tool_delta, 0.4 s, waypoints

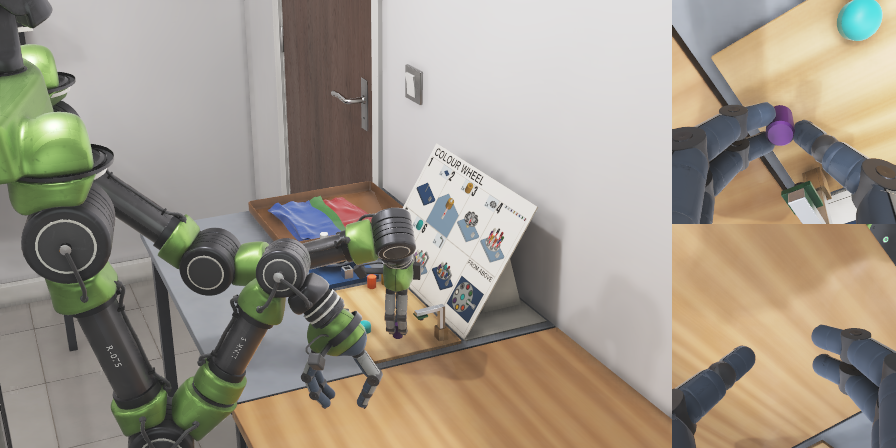R -6 830 1222, 8 100 4, -94 7 32, 40, tips 0 -29 145, 12 27 146, -12 28 147. L 101 914 1592, 0 100 0, 19 0 98, 11, tips 0 14 146, 12 -14 147, -12 -13 147. Base. Camera 972, -1 40 92, 100 2 0

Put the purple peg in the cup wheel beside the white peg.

R500500500500500500499t500500500i500499500m500500500 L517525445500500498489t500494498i500504499m500504499 B500500500
